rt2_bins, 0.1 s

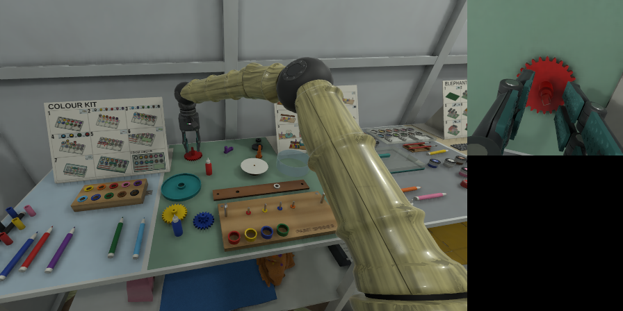R 936 -6 854, -1 1 -100, 3 100 1, 36. Base. Camera 138 -19 1304, 82 -18 -54, -21 -98 0

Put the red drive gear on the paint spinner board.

0 128 128 122 128 128 128 174 128 128 128
